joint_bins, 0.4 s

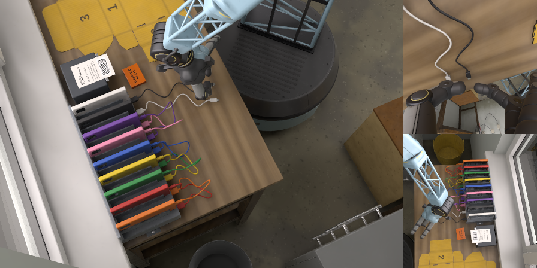R joints -7 58 -34 121 -118 -50 -96, 482 -110 780, -23 32 -92, -93 -35 11, 16, tips 0 -21 157, 30 124 157, 0 18 160, -30 125 157. Torso joints 563. Camera 1074 107 2052, -31 -13 -94, -38 92 0

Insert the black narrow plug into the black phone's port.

136 133 131 121 126 116 131 26 128 128 128 128 128 128 128 128 128 128 128 128 128
